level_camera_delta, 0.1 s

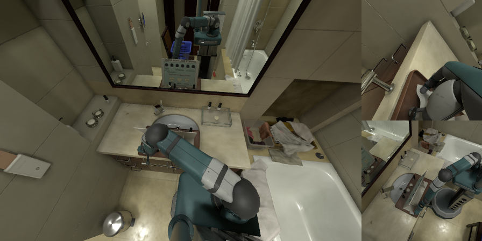R -288 956 360, 8 98 20, -94 1 33, 17, tips 15 29 124, 13 79 126, 6 43 72. Base. Head 8 55. Camera 1755, 0 82 58, 100 0 0

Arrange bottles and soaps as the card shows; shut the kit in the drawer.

R509514500497500495498t500491501i502496500m500500501 B500500500 E500500
